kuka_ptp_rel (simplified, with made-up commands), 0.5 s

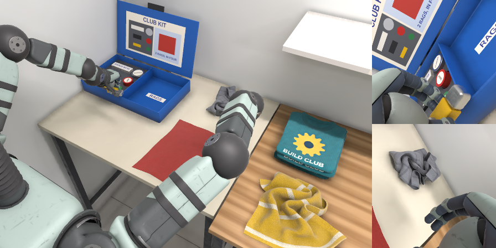R joints 119 24 40 64 30 -22 -52, 682 -218 115, -1 0 -100, 95 31 -1, 33, tips 13 16 104, 20 62 105, 6 62 105, -8 34 55. L joints 137 11 10 100 30 10 -6, 608 298 101, 11 25 -96, -97 -20 -16, 18, tips 13 -23 104, 19 -54 106, 5 -54 105, -8 -36 47. Torso joints 638. Base. Camera -35 -469 853, 59 40 -70, 55 -84 -1

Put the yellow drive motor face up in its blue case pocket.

R: GRIP(33.4)
L: PTP_REL {A1 -5.27, A2 10.67, A3 -9.87, A4 -14.83, A5 -17.50, A6 -2.31, A7 -20.00}
L: GRIP(2.7)
